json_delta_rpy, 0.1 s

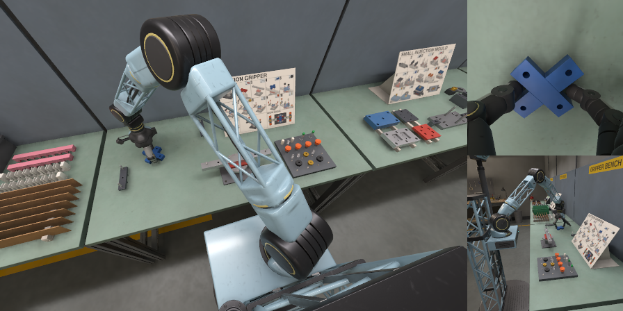R 655 416 25, 0 0 -100, 99 13 0, 62, tips 0 -44 176, 30 124 158, 0 41 178, -30 125 157. Base. Head -17 54. Camera 10 182 756, 56 -17 -81, -29 -96 0

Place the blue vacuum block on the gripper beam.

{"arm": {"grip": 0.35, "thumb": {"thumb_x": 0.0, "thumb_y": 1.6, "thumb_z": 0.0}, "middle": {"middle_x": 0.0, "middle_y": -2.0, "middle_z": 0.0}}}
